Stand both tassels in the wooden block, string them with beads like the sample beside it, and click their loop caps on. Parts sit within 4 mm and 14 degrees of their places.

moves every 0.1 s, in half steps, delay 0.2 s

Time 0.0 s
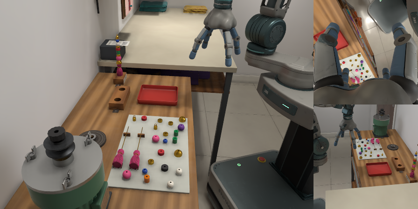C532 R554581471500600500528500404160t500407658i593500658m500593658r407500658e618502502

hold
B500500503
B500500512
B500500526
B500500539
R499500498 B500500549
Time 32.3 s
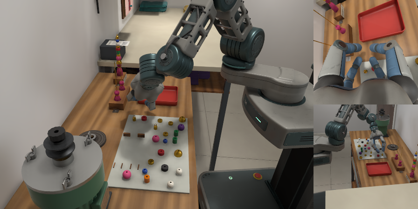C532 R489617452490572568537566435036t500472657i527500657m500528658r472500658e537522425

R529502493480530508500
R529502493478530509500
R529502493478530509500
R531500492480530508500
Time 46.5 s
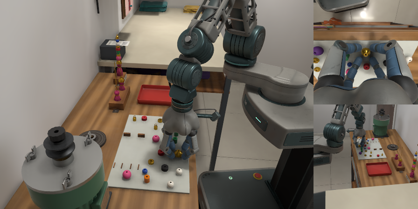C532 R517634396500600500423500436036t500473658i528500657m500528657r473500657e549515433

hold
hold
R500504500r499500500
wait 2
Rt500505500i496500500m500496500r504500500
R500502500
Rt500505500i496500500r504500500
Rt500506499i496500500m500495500r505500500
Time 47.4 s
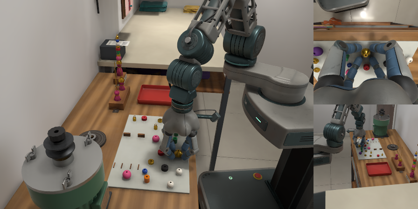C532 R517634396500600500423500436034t500474658i526500657m500527657r474500657e549516433

Rt500507499i496500500m500496500
Ri496500500m500496500r505500500
Rt500505500i496500500m500495500r505500500
Rt500505500i496500500r505500500
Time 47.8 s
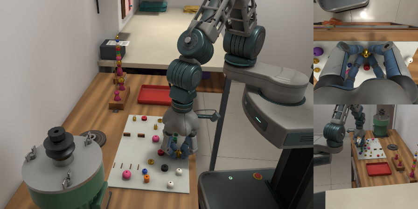C532 R517634396500600500423500436023t500480657i521500657m500522657r479500657e549516433

Rt500501499i499500499m500498499r502500499
Rt500502498i497500498m500496498r504500498
hold
hold
hold
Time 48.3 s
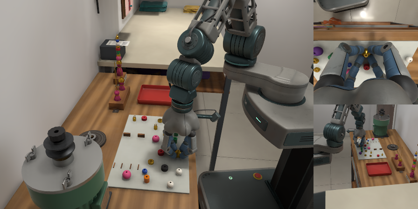C532 R517634396500600500423500436020t500481657i520500657m500520658r481500658e549516433

hold
R500496500
R501484502
R493464509
R482446524
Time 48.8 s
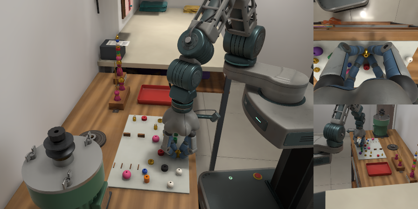C532 R517634396500600500423500436020t500482657i520500657m500520657r481500658e549515433

R468436543
R455434559
R447436568
R443438572
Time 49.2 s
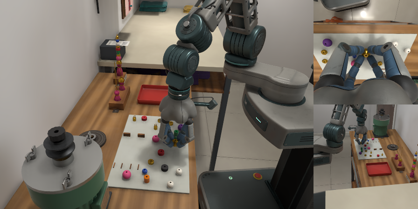C532 R514624400500600500423500436020t500482657i520500657m500520657r481500658e552511440

R441442575
R441444575
R440446576
R440448577
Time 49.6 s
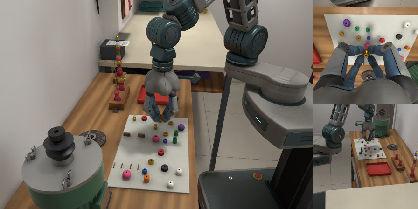C532 R502610415500600500423500436020t500482657i520500657m500520657r481500658e553508450

R438452578
R438452578
R438454578
R438456578e472518526
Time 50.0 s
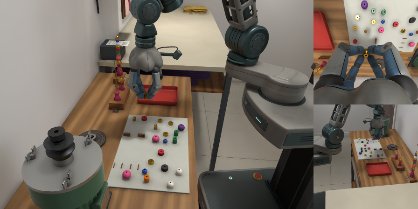C532 R489599431500600500423500436020t500482657i520500657m500520657r481500658e551508457

R437458581
R436460582
R437464579
R438472576
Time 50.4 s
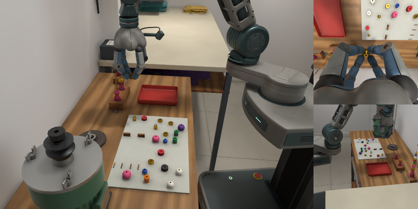C532 R476590448500600500423500436020t500482657i520500657m500520657r481500658e545511463

R446482571
R458492556
R473498534
R487500516
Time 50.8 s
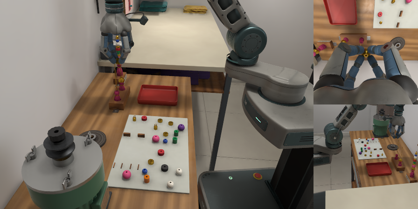C532 R464584464500600500423500436020t500482657i520500657m500520657r481500658e535516467

hold
R499500498
hold
hold
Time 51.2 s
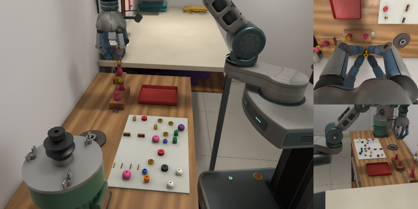C532 R460583469500600500423500436020t500482657i520500657m500520657r481500658e532519468

R500504500
R500508500
R500512500
R500514500
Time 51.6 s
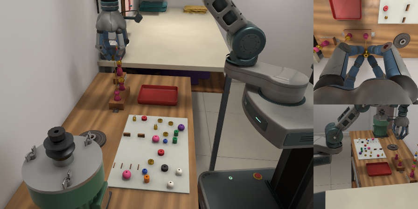C532 R460584469500600500423500436020t500482657i520500657m500520657r481500658e532519468

R500516500
R500518500
R500524500
R502532499
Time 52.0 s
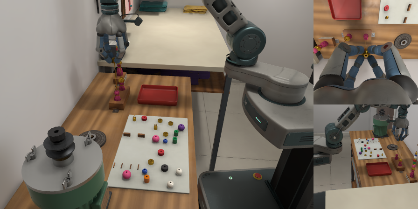C532 R460586469500600500423500436020t500482657i520500657m500520657r481500658e532519468

R500546500
R500558500
R500566500
R500564500
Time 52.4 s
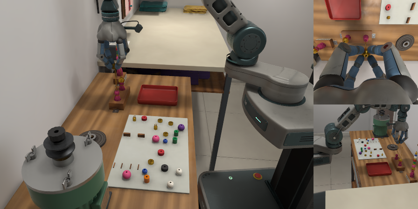C532 R460593469500600500423500436020t500482657i520500657m500520657r481500658e531520468

R500554500
R500540500
R502522499
hold
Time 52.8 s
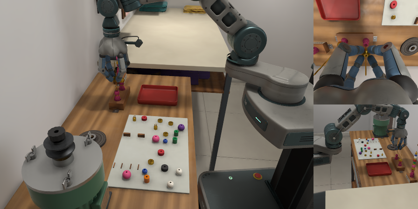C532 R460606469500600500423500436020t500482657i520500657m500520657r481500658e529523469

hold
hold
hold
Rt500501500i499500500m500498499r502500499
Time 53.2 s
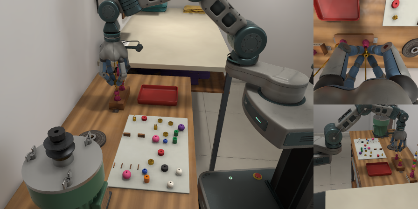C532 R460609469500600500423500436020t500482657i520500657m500520657r481500658e529524469

Rt500501500i501500500m500499500r501500500
Rt500498500i502500500m500502500r498500500
Rt500496500i504500500m500505500r495500500
Rt500492500i506500500m500507500r492500500
Rm500505500
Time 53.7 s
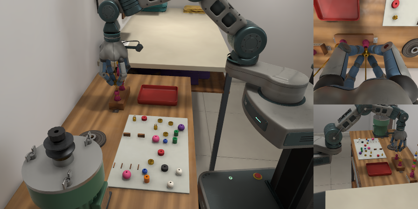C532 R460609469500600500423500436022t500480657i521500657m500521658r480500658e529523469

Rr496500500
hold
R500488500
R500466500e508498503
R500440500500502500500
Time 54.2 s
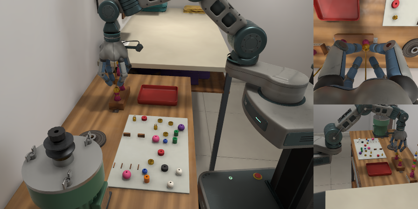C532 R460609469500600500423500436035t500473657i526500657m500527658r473500658e529523469

R501420502500504500500
R499406498500506500500
R503400492500506500500
R516414476500506500500
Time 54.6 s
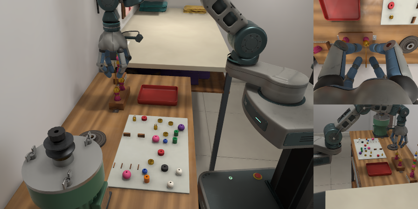C532 R460598469500600500423500437035t500473657i527500657m500527658r473500658e531521469

R534444450499506498500
R546482432499506498500
R551518424499506498500
R551544424500506500500
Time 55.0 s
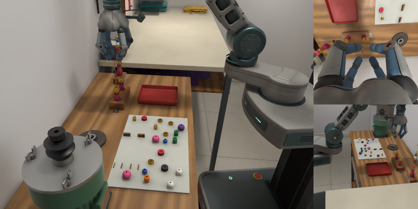C532 R463581464499600500420499440035t500473657i527500657m500527658r473500658e536516466

R550556426500506500500
R550560431500506500500
R548562431499506498500
R546564432499506498500e510502483
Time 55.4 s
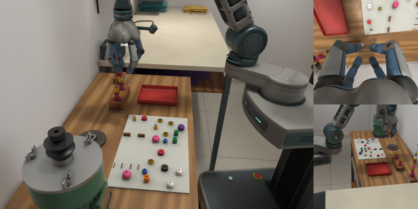C532 R474588448500600500417500444035t500473657i527500657m500527658r473500658e544511461

R544564433500506500500
R545564435498506501500
R546566432498506501500
R546564432500506500500
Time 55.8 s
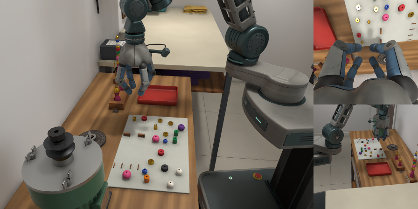C532 R484601434500600501415500448035t500473657i527500657m500527658r473500658e547510457

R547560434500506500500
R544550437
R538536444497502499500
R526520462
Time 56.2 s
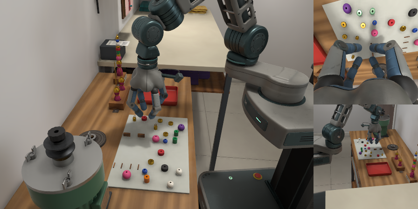C532 R494615420500600501412500452035t500473657i527500657m500527658r473500658e547511450

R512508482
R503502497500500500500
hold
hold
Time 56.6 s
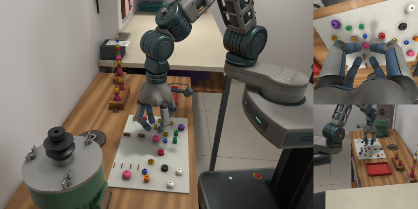C532 R499620411500600500412500453035t500473657i527500657m500527658r473500658e547512445

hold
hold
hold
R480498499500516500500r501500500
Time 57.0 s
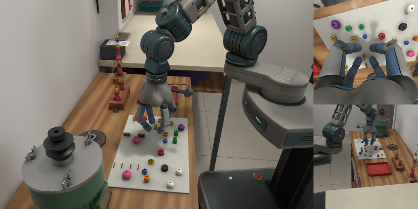C532 R499620411500600500412500453035t500473657i527500657m500527658r473500658e547512445

R462500496500530500500
R455502494500538500500t500501500
R455500494500538500500
R455498496500538500500
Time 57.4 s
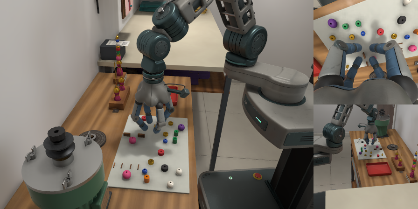C532 R496620411500600500407500462035t500473657i527500657m500527658r473500658e544513444

R455500494500536500500
R455502494501534502500
R457500494501530502500
R473500496500518500500
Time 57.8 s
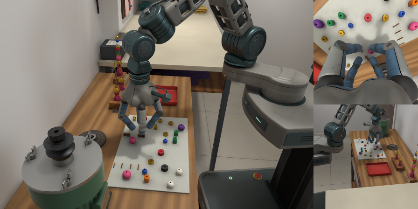C532 R486620410501600500401501489034t500474657i527500657m500527658r474500658e538516441

R489500500500508500500
hold
hold
hold
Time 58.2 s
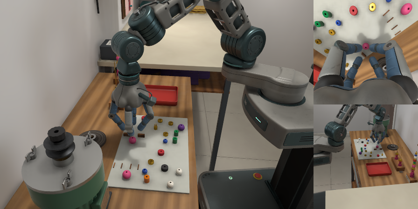C532 R480620409501600500400501504034t500474657i527500657m500527658r474500658e534519439

R500530500
R498558501e483528494
R498562501
R501546502
